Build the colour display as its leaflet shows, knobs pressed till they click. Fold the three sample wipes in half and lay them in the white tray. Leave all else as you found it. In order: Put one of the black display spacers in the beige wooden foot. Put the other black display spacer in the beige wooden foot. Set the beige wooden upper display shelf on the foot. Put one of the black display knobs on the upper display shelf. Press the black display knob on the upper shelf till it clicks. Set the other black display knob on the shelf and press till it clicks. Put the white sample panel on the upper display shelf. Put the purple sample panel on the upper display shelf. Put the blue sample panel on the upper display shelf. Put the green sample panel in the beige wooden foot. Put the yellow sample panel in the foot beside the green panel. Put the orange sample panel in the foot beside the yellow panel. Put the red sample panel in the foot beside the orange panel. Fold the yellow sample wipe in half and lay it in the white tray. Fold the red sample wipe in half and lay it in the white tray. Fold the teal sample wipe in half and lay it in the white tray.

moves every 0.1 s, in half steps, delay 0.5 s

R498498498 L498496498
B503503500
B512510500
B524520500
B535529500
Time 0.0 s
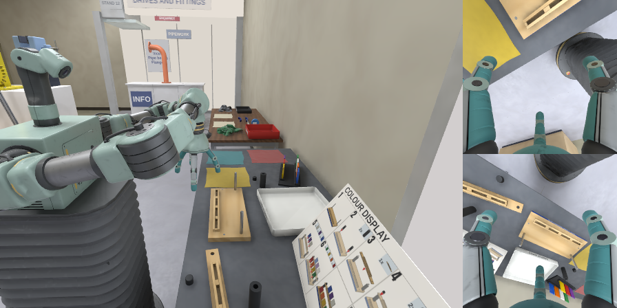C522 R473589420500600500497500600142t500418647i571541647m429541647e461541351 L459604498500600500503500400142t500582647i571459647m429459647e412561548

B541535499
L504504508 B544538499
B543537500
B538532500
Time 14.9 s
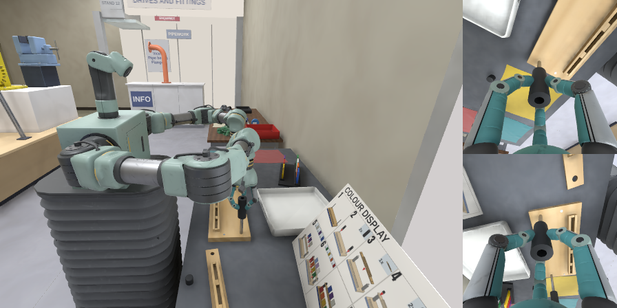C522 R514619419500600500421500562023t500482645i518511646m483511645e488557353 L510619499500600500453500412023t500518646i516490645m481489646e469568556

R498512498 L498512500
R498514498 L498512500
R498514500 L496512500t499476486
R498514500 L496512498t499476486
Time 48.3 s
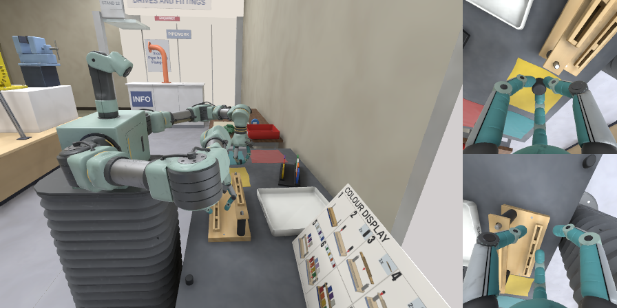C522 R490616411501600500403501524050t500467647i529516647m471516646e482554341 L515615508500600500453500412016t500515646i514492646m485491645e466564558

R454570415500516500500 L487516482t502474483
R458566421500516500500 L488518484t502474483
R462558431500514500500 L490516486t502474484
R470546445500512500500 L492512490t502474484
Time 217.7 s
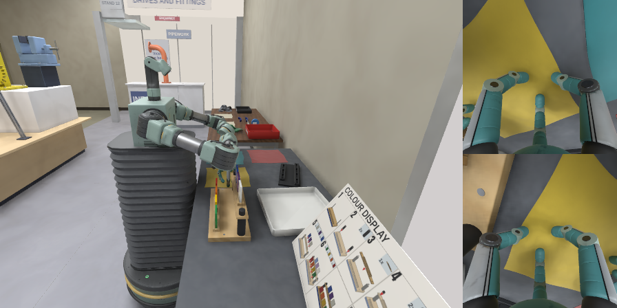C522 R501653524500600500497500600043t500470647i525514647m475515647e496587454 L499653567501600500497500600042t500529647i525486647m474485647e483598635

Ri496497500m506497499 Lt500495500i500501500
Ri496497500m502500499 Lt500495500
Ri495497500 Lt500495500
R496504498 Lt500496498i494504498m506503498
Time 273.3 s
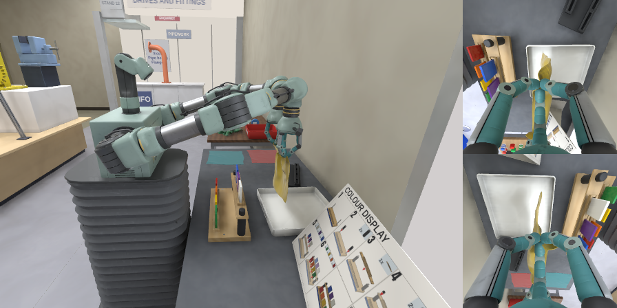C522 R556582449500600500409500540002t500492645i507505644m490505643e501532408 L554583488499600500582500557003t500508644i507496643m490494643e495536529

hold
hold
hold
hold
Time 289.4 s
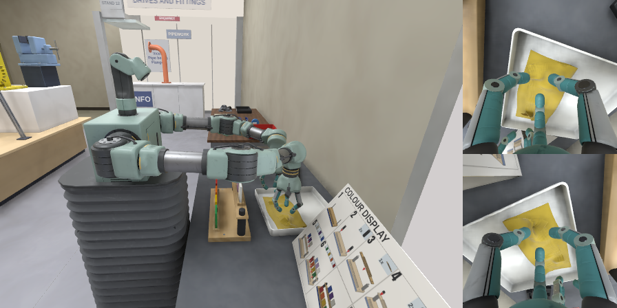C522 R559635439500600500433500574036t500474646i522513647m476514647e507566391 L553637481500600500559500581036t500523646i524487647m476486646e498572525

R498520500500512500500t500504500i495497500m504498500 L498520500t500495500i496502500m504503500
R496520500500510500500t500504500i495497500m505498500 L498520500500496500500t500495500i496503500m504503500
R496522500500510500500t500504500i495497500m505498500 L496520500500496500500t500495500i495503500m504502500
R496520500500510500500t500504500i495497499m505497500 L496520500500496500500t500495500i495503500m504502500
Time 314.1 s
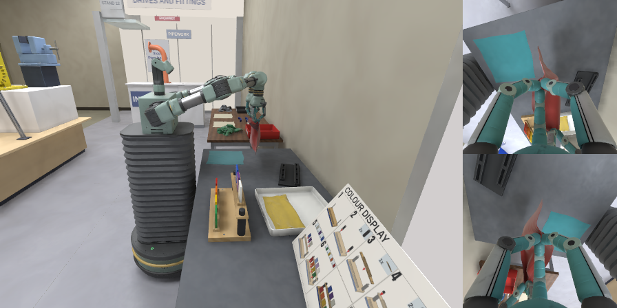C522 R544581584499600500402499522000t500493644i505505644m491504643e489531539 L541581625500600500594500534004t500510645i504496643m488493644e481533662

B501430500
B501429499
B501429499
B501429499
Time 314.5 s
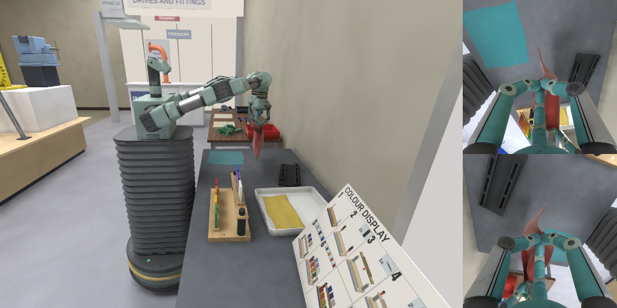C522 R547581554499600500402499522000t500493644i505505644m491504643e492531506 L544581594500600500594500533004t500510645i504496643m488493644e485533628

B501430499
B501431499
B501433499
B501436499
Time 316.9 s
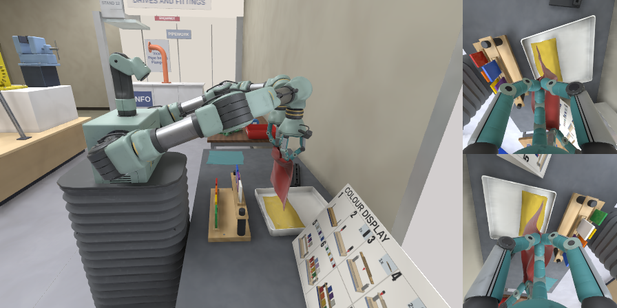C522 R556581440499600500403499523000t500493644i505505644m491504643e501531396 L553581480500600500594500533004t500510645i504496643m488493644e494533518

R494534496500508494500 L486534507500496494500
R494540494501508492500 L483540509501496492500
R493540492501508492500 L482542507499496492500
R493542492501510490500 L482542507499494492500
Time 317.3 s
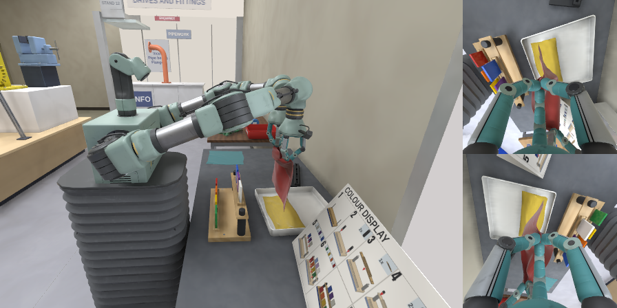C522 R556581439499600500403499523000t500493644i505505644m491504643e501531395 L553581480500600500595500533004t500510645i504496643m488493644e494533518

R492544494501510490500 L484542507499494492500
R496544496501510490500 L488544505501496492500
R498544496501508492500 L494544504500496494500
R502544498500508494500 L500544502500498494500
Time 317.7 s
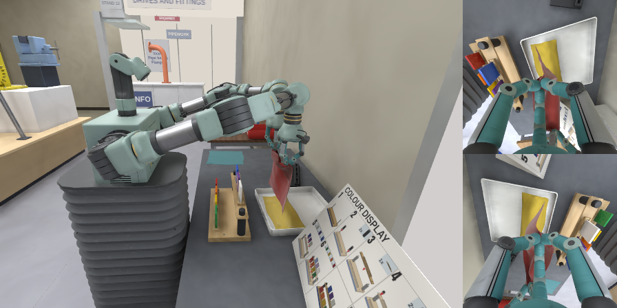C522 R556586439502600500403502526000t500493644i505505644m491504643e502533391 L552586481503600500594497534004t500510645i504496643m488493644e494536524

R508542499500506494500 L506542502500496494500
R514538499501506492500 L514538503501498492500
R520534501501506490500 L522536501499498490500
R526532502501506488500 L528532502499498490500
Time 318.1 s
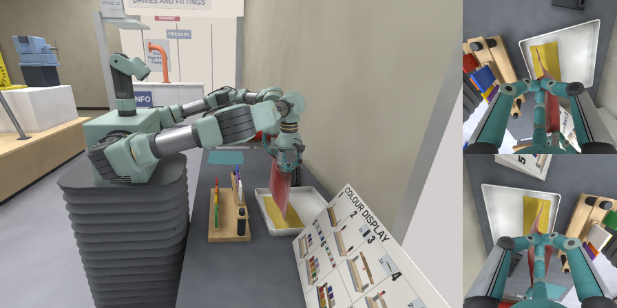C522 R555593438507600500405507531000t500493644i505505644m491504643e502537385 L550593482507600500593493537004t500510645i504496643m489493644e494541531

R528532502501504488500 L530530502501498490500
R530530502501504488500 L532530502501500490500
R530530500503504490500 L530530502501500490500
R530530500503504490500 L532530502501500490500
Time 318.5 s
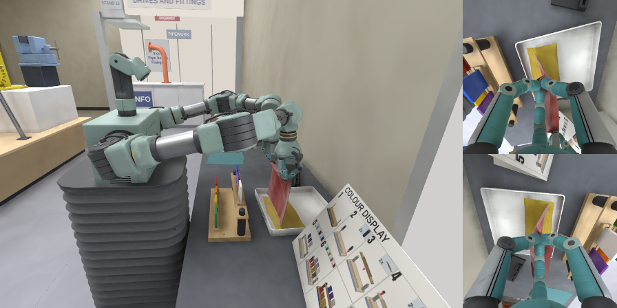C522 R557600437511599500407510535000t500493644i505505644m491504643e503541384 L551601482511599500592490539004t500510645i505496643m489493644e495546532

R530530502503504490500 L530530502501498490500
R528530502501504490500 L532530502499498490500
R528530502501504488500 L530530502499498490500
R530530502501504488500 L532528502499498490500
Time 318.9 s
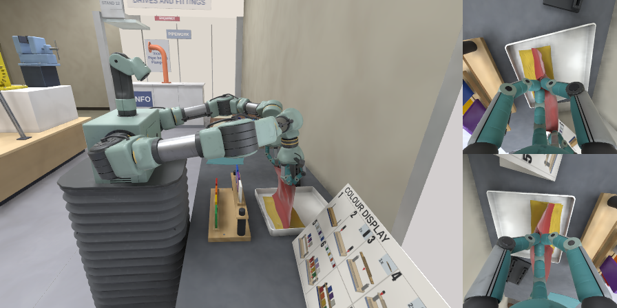C522 R562606438517599500409515537000t500493644i505505644m491504643e505545384 L556606483516599500591485539004t500510645i505496643m489493644e496550532

R530530502501504488500 L530530502501500490500
R530530502501504490500 L532530502501500490500
R530530500503506490500 L532530502501500490500
R528530502503506490500 L532530502501498490500
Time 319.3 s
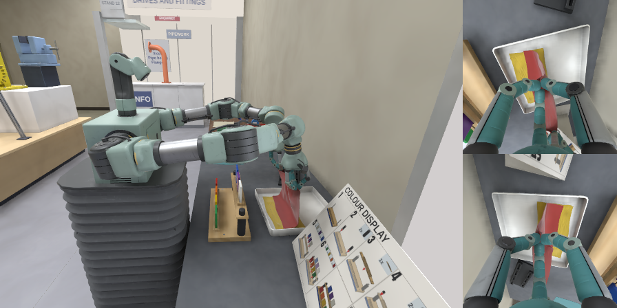C522 R568612438522597501411520540000t500493644i505505644m491504643e506550386 L562612483521598500590480540004t500510645i504496643m489493644e497555530

R530528502503504488500 L530530502501498490500
R528530502501504488500 L530530502501498490500
R530530502501504490500 L530530502499500490500
R528530500501504490500 L530530502499500492500
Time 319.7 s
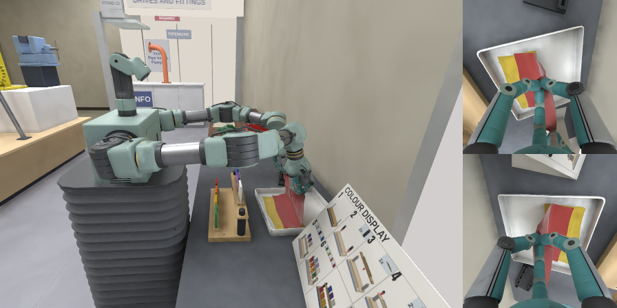C522 R573616438528596501412525542000t500493644i505505644m491504643e506554387 L567616483526597500588476540004t500510645i504496643m489493644e498558529

R528530500501504490500 L530530502499500492500
R526526502501504490500 L528526502501498492500
R522524501501504490500 L524522502501498492500
R518518501 L518518501
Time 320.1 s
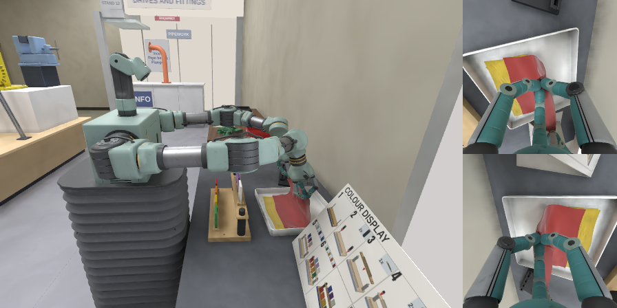C522 R578621439533594501415529544000t500493644i505505644m491504643e507558389 L573622484531595501587472541004t500510645i504496643m489493644e499562527

R512512499500502494500 L514512503500500494500
R506506500
L500502500
hold
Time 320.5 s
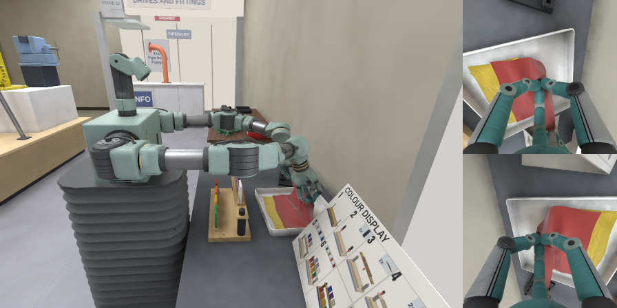C522 R583627439537593501418533546000t500493644i505505644m491504643e508562392 L578627484535594500585468541004t500510645i504496643m489493644e499566524

hold
hold
hold
hold
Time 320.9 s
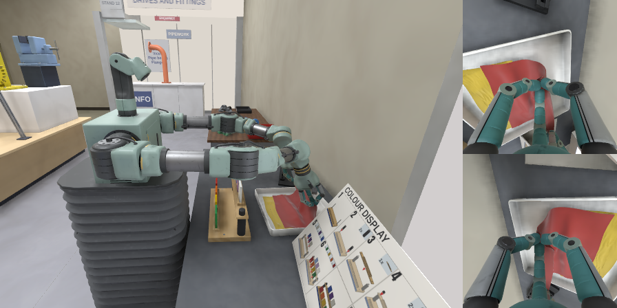C522 R586629439541591501419536547000t500493644i505505644m491504643e508565393 L582629484537593501584466541004t500510645i504496643m489493644e500569522

R496498498 L498498498
R496498496
L496496496
L496496498
hold
R496496500
hold
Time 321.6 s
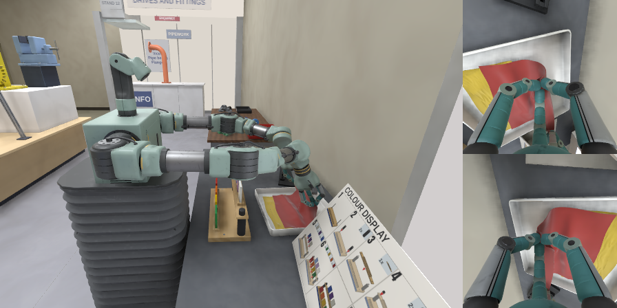C522 R586630439541591501420536547000t500493644i505505644m491504643e508565394 L582630484538593501584465541004t500510645i504496643m489493644e500569522

hold
R492500499500500502500 L492500499500500502500
R486504499500498504500 L488506499500500504500
R478512499499496508500 L482512499502502506500
R472518496499496510500 L478518499501504508500
R468522496499494512500 L474522498501504508500
R466524496499494512500 L472524498501504510500
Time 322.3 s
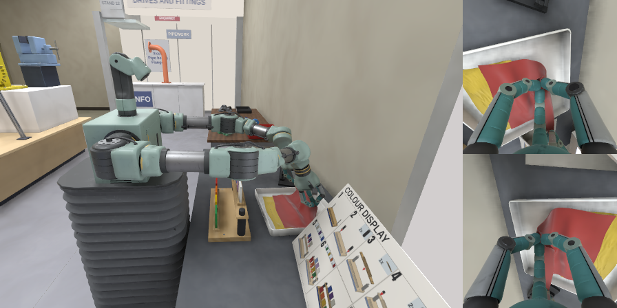C522 R586630439541591501420536547000t500493644i505505644m491504643e508565393 L582630484538593501584465541004t500510645i504496643m489493644e500569521

R466524498499494512500 L472524498501504510500
R464524498497494512500 L472524498501504510500
R466524498497494512500 L472524498501506510500
R466526498497494512500 L472526500501506510500
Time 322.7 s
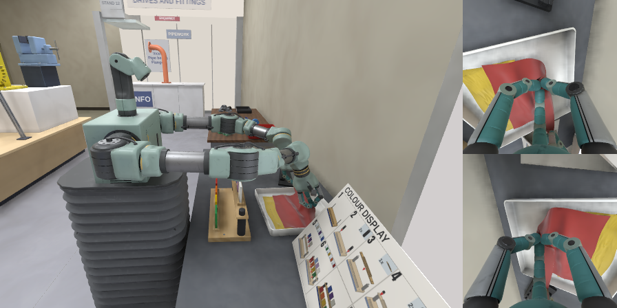C522 R584631439538593501418533546000t500493644i505505644m491504643e508566393 L580632483535594501585468540004t500510645i504496643m489493644e500569521

R468526498499494512500 L472526500501506510500
R468526498499494512500 L472526500501504512500
R468526498499496512500 L472524500501504512500
R466526498499496512500 L472524498501504510500
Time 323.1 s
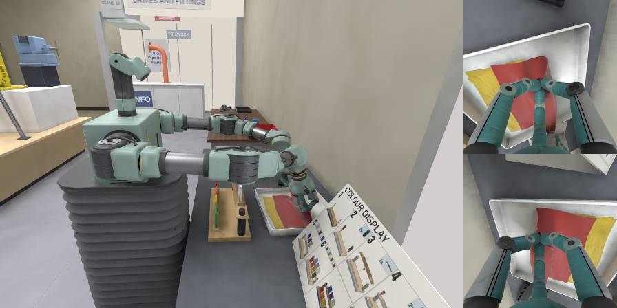C522 R579636438532595501414528543000t500493644i505505644m491504643e508567391 L576636483530595501588472538004t500510645i504496643m489493644e499571522

R466526498497494512500 L470526498501506510500
R468526498497494512500 L470526498499506510500
R472524500497496510500 L472524500499506510500
R474520500499496510500 L476520500499504508500
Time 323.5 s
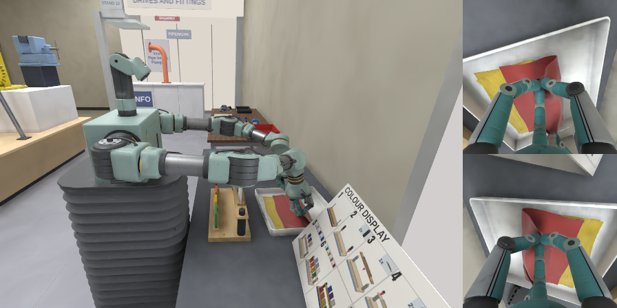C522 R574640438525597501411523540000t500493644i505505644m491504643e508569390 L572641483524597501591477535004t500510645i504496643m489493644e499573522

R478514501 L480516501502504506500
R482510499500498506500 L484512499502502506500
hold
L494502500500500502500
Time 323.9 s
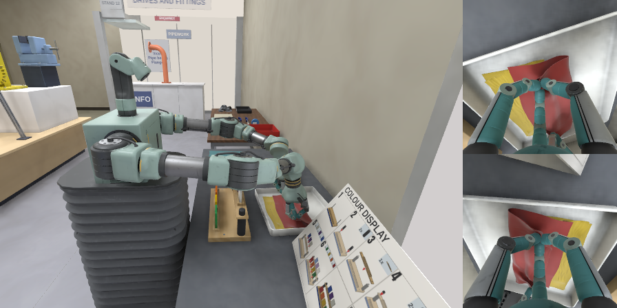C522 R569646437518598501409517537000t500493644i505505644m491504643e507572390 L567646483518598500593483532003t500510645i504496643m489493644e499576522

R496500500
hold
hold
hold
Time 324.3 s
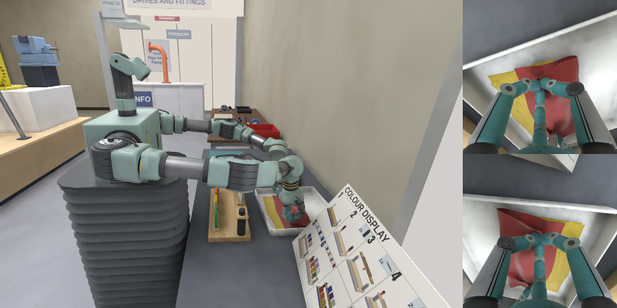C522 R566648438514599501407513536000t500493644i505505644m491504643e507573389 L565648483515599501594486531003t500510645i504496643m489493644e499577523

R496496498t500514492i483488487m516492489 L496496502t500485491i484510489
Rt500506496i491493493m509496494 Lt500492495i492506494m512507493
R496496494t500490501i507502500m495504501 L494494504t500507500i508497501m498499499
R494494494t500479503i518508503m485510504 L494494506t500518502i519490504m488493502
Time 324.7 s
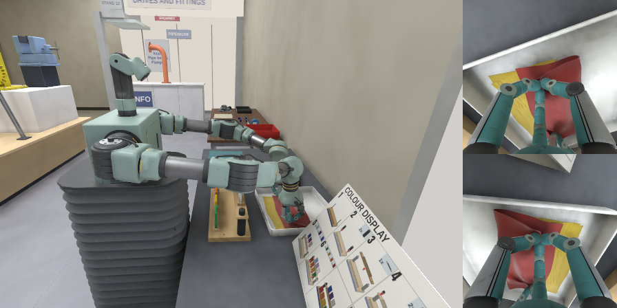C522 R565649437513599501407512535000t500493644i505505644m491504643e507573390 L564649483514599500594487531003t500510645i505496643m489493644e499577522

R495494492t500478503i520510504m483511504 L494494508t500519502i521487504m485491503
R495494492t500487502i515508503m488508503 L493494510i515491503m488493503
R494496494t500496500i506504501m495503501 Lt500504500i506496501m495497501
R494496494i502501500 L494496508
hold
